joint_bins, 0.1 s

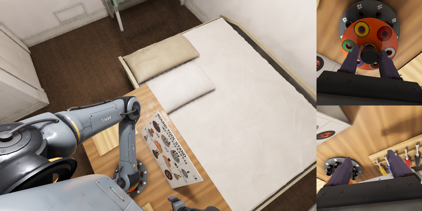R joints 43 49 -120 123 -36 -44 -1, 63 -173 171, -20 15 -97, -60 -80 0, 80. L joints 47 4 -144 114 -54 -60 -152, 6 109 143, 0 0 -100, -12 99 0, 47. Torso joints 746. Base. Camera 204 34 1013, 29 22 -93, 61 -79 0

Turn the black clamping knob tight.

128 128 128 128 128 128 128 217 128 128 128 128 128 128 128 134 128 128 128 128
